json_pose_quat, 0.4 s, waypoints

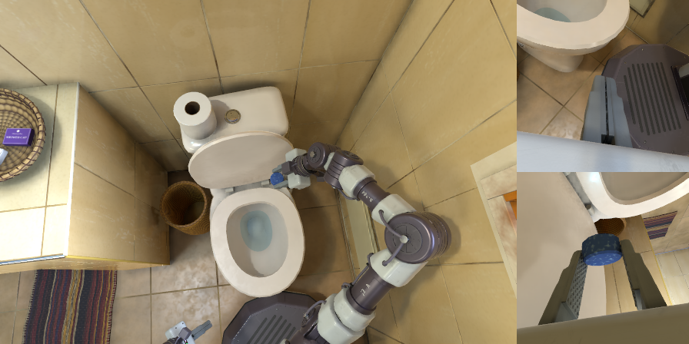R 430 -475 670, 42 37 -83, -67 74 -1, 42. L 322 5 522, -24 -72 -65, -95 31 0, 0. Camera 277 -230 1633, 21 -23 -95, -78 -62 -2
{"right": {"position": [0.430, -0.475, 0.670], "rotation": [0.273, -0.347, 0.892, 0.100], "gripper": 0.042}, "left": {"position": [0.322, 0.005, 0.522], "rotation": [0.337, 0.533, -0.737, 0.243], "gripper": 0.000}}

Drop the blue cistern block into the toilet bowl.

{"right": {"position": [0.441, -0.374, 0.538], "rotation": [0.240, -0.462, 0.843, 0.132], "gripper": 0.033}}
